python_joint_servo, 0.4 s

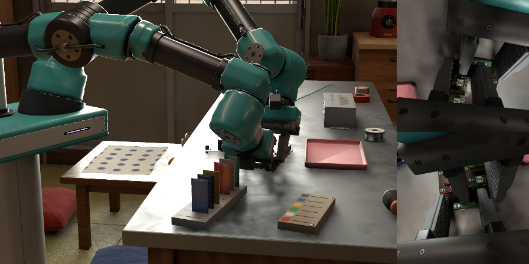R joints -14 80 36 32 76 77, 763 104 25, -26 73 -63, 94 33 -1, 40. L joints -5 59 71 3 42 -69, 778 135 31, 14 -39 -91, -94 -33 0, 29. Camera 1531 -983 426, -63 74 -25, 76 65 -1
right.servo_j([-0.253, 1.401, 0.623, 0.566, 1.319, 1.343])
right.gripper.move(0.040)
left.servo_j([-0.095, 1.033, 1.239, 0.061, 0.730, -1.205])
left.gripper.move(0.029)

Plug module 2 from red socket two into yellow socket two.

right.servo_j([-0.255, 1.372, 0.624, 0.563, 1.343, 1.361])
left.servo_j([-0.099, 0.990, 1.249, 0.058, 0.762, -1.198])
